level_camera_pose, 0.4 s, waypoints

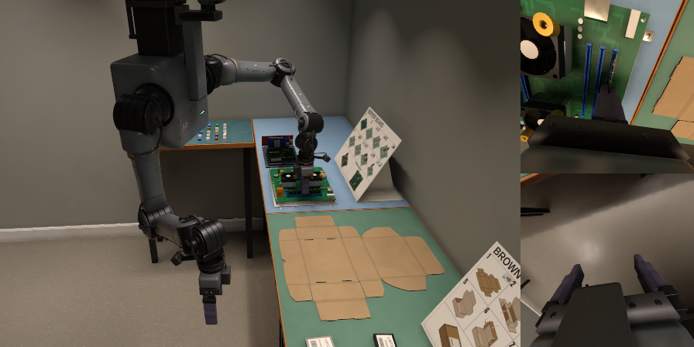R -128 798 852, 0 100 0, -4 0 -100, 94. L 170 850 1549, 1 100 0, 7 0 -100, 2. Base. Camera 897, -1 45 90, 100 1 0
R468700463500600500496500400094 L542713637501600500507500400002 B500500500

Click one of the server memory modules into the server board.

L542713637501600500507500400013
